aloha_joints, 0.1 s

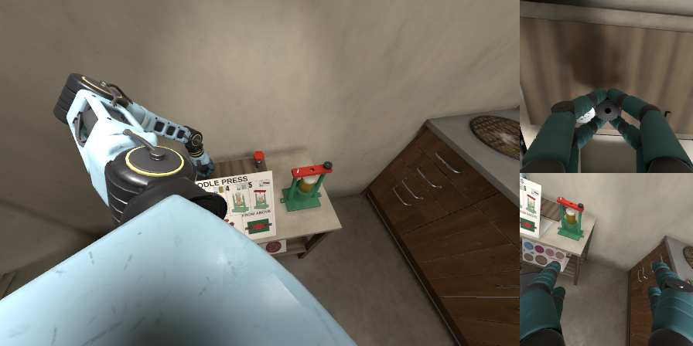R joints 0 59 28 110 -74 84 -154, 456 -334 453, 45 68 -58, 89 -33 31, 112, tips 19 -66 131, 19 66 131, -19 66 131, -19 -66 131. L joints 61 98 -115 87 -80 37 -44, 225 591 86, 0 0 -100, 89 -46 0, 0, tips 19 8 131, 19 -7 132, -19 -7 131, -19 11 131. Torso joints 863. Base. Head 49 54. Camera 100 55 754, 38 44 -81, 75 -66 0
[1.062, 1.711, -2.004, 1.525, -1.395, 0.640, -0.769, 0.00, 0.019, 0.008, 0.131, 0.019, -0.007, 0.132, -0.019, -0.007, 0.131, -0.019, 0.011, 0.131, -0.006, 1.032, 0.495, 1.915, -1.291, 1.473, -2.682, 1.00, 0.019, -0.066, 0.131, 0.019, 0.066, 0.131, -0.019, 0.066, 0.131, -0.019, -0.066, 0.131, 0.863, 0.000, 0.000, 0.000, 0.849, 0.949]

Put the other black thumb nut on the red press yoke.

[1.080, 1.725, -1.904, 1.626, -1.524, 0.750, -0.402, 0.00, 0.019, 0.002, 0.129, 0.019, 0.003, 0.127, -0.019, 0.001, 0.127, -0.019, 0.003, 0.128, -0.006, 1.031, 0.495, 1.915, -1.291, 1.473, -2.682, 1.00, 0.019, -0.066, 0.131, 0.019, 0.066, 0.131, -0.019, 0.066, 0.131, -0.019, -0.066, 0.131, 0.863, 0.000, 0.000, 0.000, 0.847, 0.949]
